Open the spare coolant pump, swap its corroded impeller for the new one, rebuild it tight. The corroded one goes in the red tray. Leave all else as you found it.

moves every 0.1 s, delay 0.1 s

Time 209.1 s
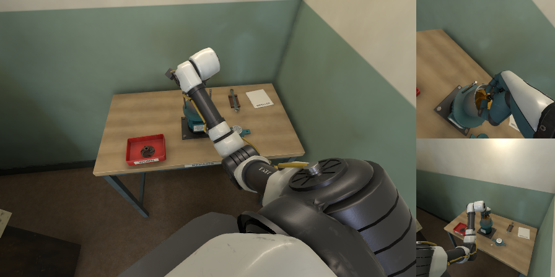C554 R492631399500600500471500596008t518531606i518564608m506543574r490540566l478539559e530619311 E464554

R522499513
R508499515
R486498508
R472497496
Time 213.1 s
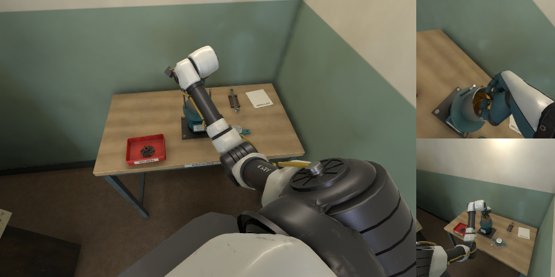C554 R489631402500600500471500596007t518531606i518563608m506543574r490540566l478539559e527617313 E464554

hold
hold
hold
hold
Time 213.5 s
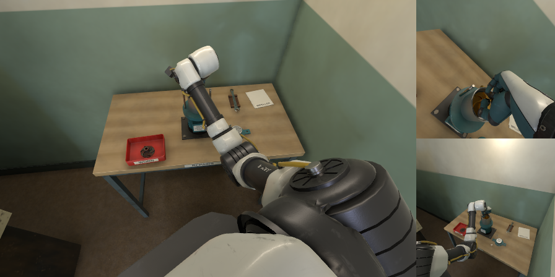C554 R489631402500600500471500596007t518531606i518563608m506543574r490540566l478539559e526617313 E464554

R500498498
hold
hold
hold
hold
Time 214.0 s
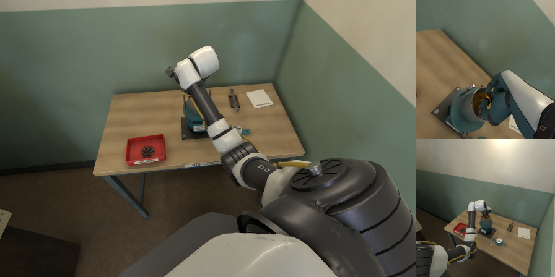C554 R489631402500600500471500596007t518531606i518563608m506543574r490540566l478539559e527617313 E464554

R502498491
R506498485
R516498489
R524497500500499500500
R518499505500492499500
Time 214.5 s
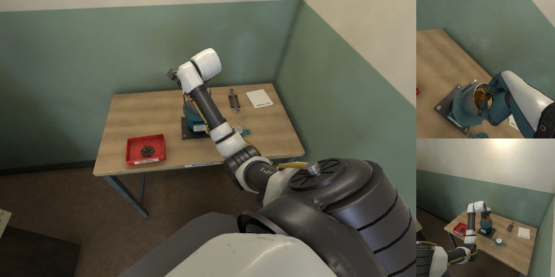C554 R493631399500600501471499596009t518531606i517567609m506543574r490540566l478539559e533618312 E464554

R504500504500485500500i501495498
R492499503500480500500i500499499
R490497502500481500500
R493497501500487500500
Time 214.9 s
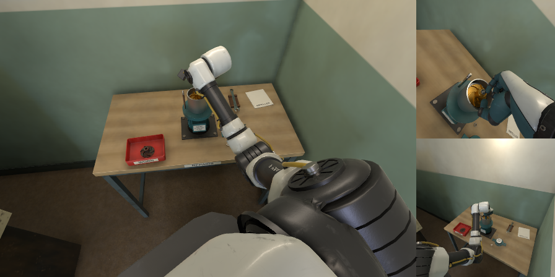C554 R494631401500600500452500588007t518531606i518563607m506543574r490540566l478539559e536616315 E464554

hold
hold
hold
hold
